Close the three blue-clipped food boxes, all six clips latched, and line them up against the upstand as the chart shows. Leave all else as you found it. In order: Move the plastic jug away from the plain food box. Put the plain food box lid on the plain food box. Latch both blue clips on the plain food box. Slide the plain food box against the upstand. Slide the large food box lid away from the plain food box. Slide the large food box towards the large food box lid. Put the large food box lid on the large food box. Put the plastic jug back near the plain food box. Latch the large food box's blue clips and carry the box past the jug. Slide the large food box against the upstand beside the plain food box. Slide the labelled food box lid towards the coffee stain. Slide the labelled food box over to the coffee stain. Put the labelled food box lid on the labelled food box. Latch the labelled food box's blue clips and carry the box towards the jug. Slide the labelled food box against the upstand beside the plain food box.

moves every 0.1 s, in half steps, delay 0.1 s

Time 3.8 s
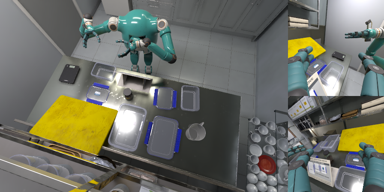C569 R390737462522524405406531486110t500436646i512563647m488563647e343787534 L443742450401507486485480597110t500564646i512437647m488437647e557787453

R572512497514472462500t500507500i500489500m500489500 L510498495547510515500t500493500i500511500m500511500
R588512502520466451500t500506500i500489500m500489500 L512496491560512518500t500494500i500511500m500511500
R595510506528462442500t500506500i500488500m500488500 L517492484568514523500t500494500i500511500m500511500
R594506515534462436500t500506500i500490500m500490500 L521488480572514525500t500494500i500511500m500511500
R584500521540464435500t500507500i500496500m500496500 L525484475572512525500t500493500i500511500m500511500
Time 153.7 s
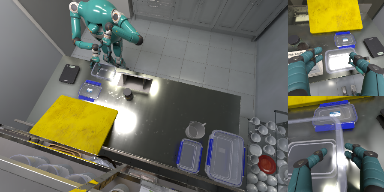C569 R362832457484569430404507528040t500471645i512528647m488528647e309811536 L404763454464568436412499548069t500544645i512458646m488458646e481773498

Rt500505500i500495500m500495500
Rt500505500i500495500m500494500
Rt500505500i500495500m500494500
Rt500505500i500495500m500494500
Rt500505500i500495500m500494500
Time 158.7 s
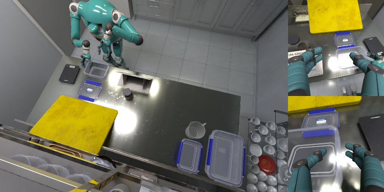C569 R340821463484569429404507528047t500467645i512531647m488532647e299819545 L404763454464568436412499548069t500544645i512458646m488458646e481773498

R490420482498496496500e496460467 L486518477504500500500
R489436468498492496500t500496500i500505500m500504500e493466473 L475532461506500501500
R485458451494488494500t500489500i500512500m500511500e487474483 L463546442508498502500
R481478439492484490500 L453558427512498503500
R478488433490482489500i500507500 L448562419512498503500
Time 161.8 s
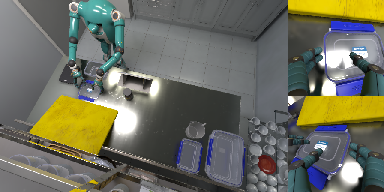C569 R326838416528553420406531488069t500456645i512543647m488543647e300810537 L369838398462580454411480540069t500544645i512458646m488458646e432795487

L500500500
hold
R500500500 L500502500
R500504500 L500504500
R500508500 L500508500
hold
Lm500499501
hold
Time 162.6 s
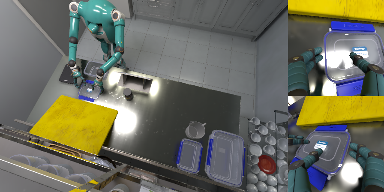C569 R326838416527553420405530487069t500456645i512543647m488543647e300809537 L369839398462580454411481540069t500544645i512458646m488458646e432795487

hold
R500502500m500501500 L501504498
R501498498 L501500498m500498501
R503494495e496490495 L498496496
R506488494 L495492497
R511488493 L488490500
R518494494 L481494505m500500499
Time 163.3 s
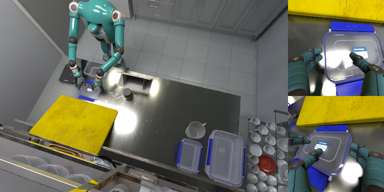C569 R327837415528553420406530488069t500457645i512543647m488543647e300808536 L368837398462581455411481540070t500544645i512458646m488456647e431794487

R519498495 L480498506
R515500495 L482502506m500501499
R512502496m500498500 L485502505m500503500
R508502498m500495500
R507500500m500493500 L495500501m500508501
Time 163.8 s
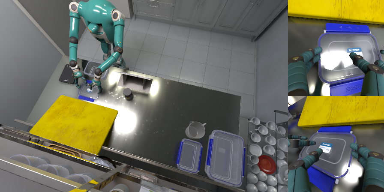C569 R330836414527553420405530488072t500457645i512543647m488548646e302807534 L365837399462581454410481540073t500544645i512458646m488451646e429794487

R507494500m500492500 L495494501m500510500
R506474501m500490500 L496474502m500512500
R507446504m500489500 L497446505m500513500
R509414508m500488500 L496414510m500514500
R512396512m500487500 L498398515m500515500
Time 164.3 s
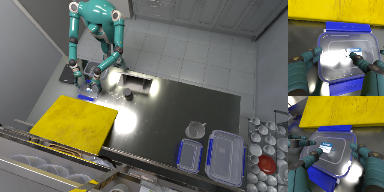C569 R330828415527554420405530488072t500457645i512543647m488549646e300806534 L365829400463581454410481540073t500544645i512458646m488451646e431791486

R514392520m500486500e479474492 L501394522m500516500
R518404532m500484500e477482495 L506404532m500517500
R527434556m500484499 L516434559m500518499e551494501
R537468581m500483499 L523466585m500519499e571518510
R545484600m500482499 L531484603m500519499e577530519
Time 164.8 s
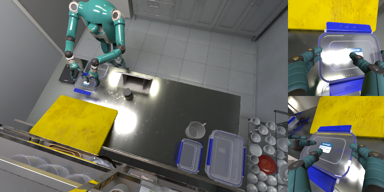C569 R334805425526554420405530489072t500456645i512543647m488547646e294807537 L369806410463581454410482540072t500544645i512458646m488453647e443787485

R547494608m500482499 L533494611502500504500m500520498e575532527
R547496611m500481499 L532496613e570528531
R548500609m500481499 L532498613m500521498e565524532
R547504604m500480499 L529502609m500521498e558522531
R543506592m500479498 L525506597m500522498
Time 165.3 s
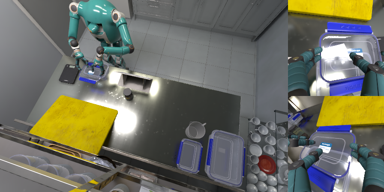C569 R344804454526553419405529489071t500456645i512543647m488547646e292820549 L379804439463580453410481539071t500544645i512458646m488453647e462794493

R533510565 L515510568
R523510535m500478498 L505512538m500523497
R513508513 L497510517m500524497
Rm500477498
R509500501m500476498 Lm500525497
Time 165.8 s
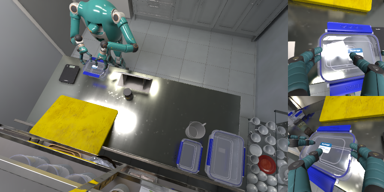C569 R348806466526554420405529489071t500456645i512543647m488546646e293824553 L384807451463581454410482539071t500544645i512458646m488454647e467797497

L492498505
R510500499499496497500m500476497 Lm500526496
R511502497m500476497 L493502503m500527496
R509504496 L495504501
R509508496m500475497 L496508500m500527496
R509512496 L496510500m500527496
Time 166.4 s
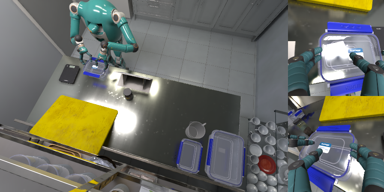C569 R348807466526554420405529489070t500456645i512543647m488545647e293824553 L385808451464581454410482539070t500544645i512458646m488455647e468797497

R508514498 L495514501m500527495
R510516499m500476497 L492516502
R510516499 L491518504
R512516500 L490516505m500526496
R512514500 L490514505
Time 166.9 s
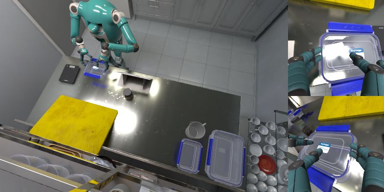C569 R348811465526554420405529489069t500456645i512543647m488543647e293826556 L385812450464581454410482539069t500544645i512458646m488457646e469799499

R512512500 L490512505
R512512500
R512510500 L490510505
Rm500477497
L488510504m500525497
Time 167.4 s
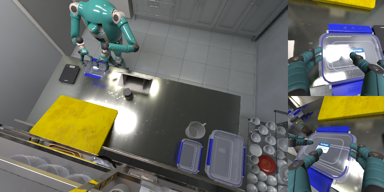C569 R348812465525553419405528489069t500456645i512543647m488542646e293827557 L385813450464581453410483539069t500544645i512458646m488458646e469800499

Rm500478497
R513506498 L488508504
R513504498501500494500 L486506501503506507500m500524497
R510502499501506494500e509502496 L479504492503512507500
R508500498501512494500m500479498 L472502481503518507500m500524498
R506500494500522496500 L464502471503526507500
R504498490499528495500m500480498 L457502462503534507500
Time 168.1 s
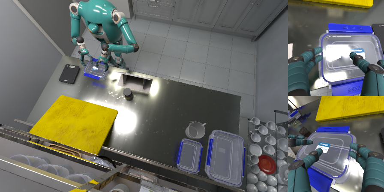C569 R347812465518554418404529497069t500456645i512543647m488541646e296827555 L383812447460581457413483547070t500544645i512458646m488457647e467798497

R504498490499530495500 L454504460503538507500
R502500489498532496500e541500487 L451504461501538505500
R503500488498534496500m500479498 L448504462502538504500
R504500486498534496500e559502487 L448506462502538504500
R506500483498534496500e572504493 L447506463504538505500
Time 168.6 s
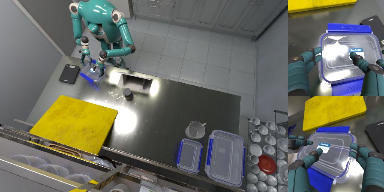C569 R344812463491554416409529528069t500456645i512543647m488543647e309828552 L373812435449581473433482572070t500544645i512458646m488456647e456794491

R506500483498532496500m500479497e578502496 L448506466504538505500m500526496
R503498483497528498500e568500499 L452506471502534504500
R500498488497522498500e549498497 L462504474503528502500
R492498498497516498500e534504506 L475502475503520502500
R484494507497508498500e526510516 L488496474502512504500
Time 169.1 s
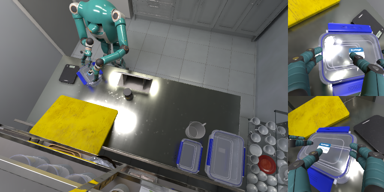C569 R343812461469554422420530552069t500456645i512543647m488542647e324828551 L363812425443581489457481588068t500544645i512458646m488460647e441788485

R479476515 L502478473m500519496
R475462518498496499500m500487498 L509460477501498503500m500513497
R476452504501486498500m500494499 L511450493500488507500m500505498
R482454484505476496500i500499500m500509502 L511452513500478512500t500496500i500505500m500494501
R487462464507464493500t500501500m500516502 L509464536501466514500t500495500m500487503
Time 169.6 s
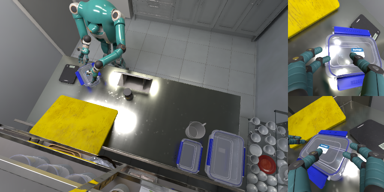C569 R337803463474554420418531548060t500456645i512543647m488525645e323826549 L364803420439579488455479587059t500544645i512458646m488479643e442784484

R490474452507454493500m500515501e464474471 L507476554500458519500t500495500i500505500m500487503
R489484444508450491500m500509500e455472470 L504486563500454523500t500499500i500501500m500492501
R489486442508446491500 L502490567500452526500t500496500i500503500m500499500
R490488440506446490500m500502500 L503492568503452525500t500498500i500501500m500499500
R490488440507446488500 L503490568502450524500t500495500i500504500m500502500
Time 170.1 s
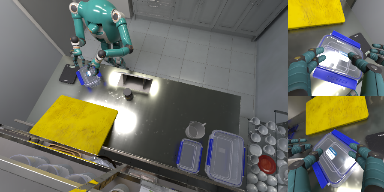C569 R335797449515561422407536510067t500457645i512542647m488541646e312817540 L366797435436566461429467562056t500538645i512463646m488466646e459797493

R490488440509446489500 L501490568502450524500t500499500i500501500m500498500
R488488439508446491500 L499490567502452524500
R489490444505452491500 L500490558501456522500t500501500e466556521
R491492453505460491500 L500492549500462519500e443564524
R495496466506472494500 L502494534502474513500e447552522
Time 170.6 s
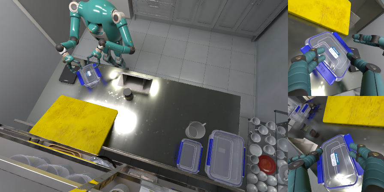C569 R333794433554562443416545469067t500457645i512542647m488541646e304796528 L366794452446553435418450527055t500537645i512464646m488465646e453812500

R497496482502482497500 L502496520502484508500e463530515
R498500492 L499500509e481514507
L498502503500498500500
hold
hold
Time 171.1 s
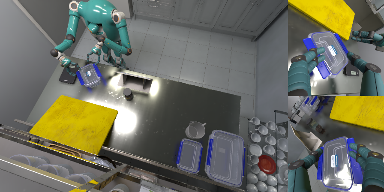C569 R333793430562561451421547460067t500457645i512542647m488541646e304790525 L367794456450551430418445518055t500537645i512464646m488465646e448817502

hold
hold
R500514500502504501500 L501514494500504500500e500518516
R497530501502506501500 L502532489500508500500e497538536
R497552501500508500500 L502556489500508500500e495556553
R497564498498508499500 L502568489500506500500e504554559
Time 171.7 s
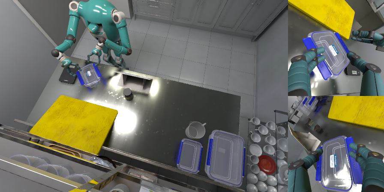C569 R333797430560562449420547463067t500457645i512542647m488541646e304795527 L367798455448551432419445521055t500537645i512464646m488465646e448824509

R498568499 L501570494500504500500
R500556500 L501558498
R502550501 L500550500
R503542502 L496542500m500499501
R509526505 L489524495m500499501
